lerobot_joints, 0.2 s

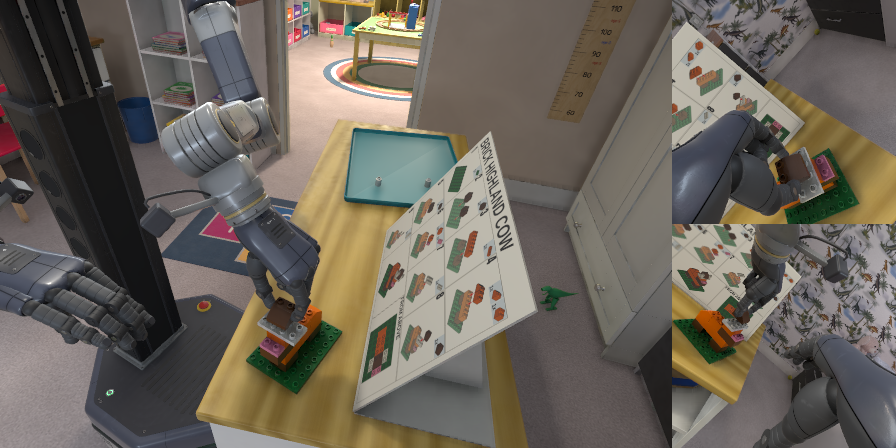R joints 107 87 -147 125 -76 -22 129, 346 -277 927, 43 8 -90, 85 30 44, 96, tips 15 -12 123, 21 106 124, 4 106 125, -13 107 122, -28 104 102. L joints -29 40 -31 72 -11 -87 55, 493 -127 905, 0 2 -100, -100 1 0, 15, tips 15 -26 124, 15 -67 125, 6 -45 63, -10 -43 56, -22 -42 51. Torso joints 629. Base. Camera 700 -406 1311, -35 71 -61, 88 48 6
{"right_j1.pos": 106.9, "right_j2.pos": 86.9, "right_j3.pos": -146.7, "right_j4.pos": 125.2, "right_j5.pos": -75.6, "right_j6.pos": -22.0, "right_j7.pos": 129.4, "right_grip.pos": 100, "right_thumb_x.pos": 15.0, "right_thumb_y.pos": -12.0, "right_thumb_z.pos": 123.1, "right_index_x.pos": 21.1, "right_index_y.pos": 105.7, "right_index_z.pos": 124.2, "right_middle_x.pos": 4.0, "right_middle_y.pos": 106.3, "right_middle_z.pos": 125.3, "right_ring_x.pos": -12.5, "right_ring_y.pos": 106.7, "right_ring_z.pos": 121.6, "right_little_x.pos": -28.2, "right_little_y.pos": 104.4, "right_little_z.pos": 102.2, "left_j1.pos": -28.7, "left_j2.pos": 39.8, "left_j3.pos": -31.0, "left_j4.pos": 72.4, "left_j5.pos": -11.2, "left_j6.pos": -87.0, "left_j7.pos": 54.8, "left_grip.pos": 16, "left_thumb_x.pos": 14.6, "left_thumb_y.pos": -25.9, "left_thumb_z.pos": 124.0, "left_index_x.pos": 14.7, "left_index_y.pos": -66.6, "left_index_z.pos": 125.3, "left_middle_x.pos": 6.5, "left_middle_y.pos": -45.0, "left_middle_z.pos": 62.7, "left_ring_x.pos": -10.3, "left_ring_y.pos": -43.0, "left_ring_z.pos": 56.2, "left_little_x.pos": -21.9, "left_little_y.pos": -41.7, "left_little_z.pos": 51.3, "t1.pos": 628.9, "forward.pos": 0.0, "left.pos": 0.0, "turn_left.pos": 0.0}

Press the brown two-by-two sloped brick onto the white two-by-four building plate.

{"right_j1.pos": 106.9, "right_j2.pos": 86.9, "right_j3.pos": -146.7, "right_j4.pos": 125.2, "right_j5.pos": -75.6, "right_j6.pos": -21.9, "right_j7.pos": 129.4, "right_grip.pos": 100, "right_thumb_x.pos": 14.9, "right_thumb_y.pos": -12.0, "right_thumb_z.pos": 123.1, "right_index_x.pos": 21.1, "right_index_y.pos": 105.6, "right_index_z.pos": 124.3, "right_middle_x.pos": 3.9, "right_middle_y.pos": 106.3, "right_middle_z.pos": 125.3, "right_ring_x.pos": -12.6, "right_ring_y.pos": 106.7, "right_ring_z.pos": 121.6, "right_little_x.pos": -28.2, "right_little_y.pos": 104.3, "right_little_z.pos": 102.2, "left_j1.pos": -28.6, "left_j2.pos": 39.8, "left_j3.pos": -31.0, "left_j4.pos": 72.6, "left_j5.pos": -11.3, "left_j6.pos": -87.1, "left_j7.pos": 54.7, "left_grip.pos": 0, "left_thumb_x.pos": 16.1, "left_thumb_y.pos": -45.7, "left_thumb_z.pos": 118.1, "left_index_x.pos": 17.7, "left_index_y.pos": -47.6, "left_index_z.pos": 119.5, "left_middle_x.pos": 6.5, "left_middle_y.pos": -44.5, "left_middle_z.pos": 62.9, "left_ring_x.pos": -10.6, "left_ring_y.pos": -42.5, "left_ring_z.pos": 55.7, "left_little_x.pos": -21.2, "left_little_y.pos": -40.8, "left_little_z.pos": 51.9, "t1.pos": 628.9, "forward.pos": 0.0, "left.pos": 0.0, "turn_left.pos": 0.0}
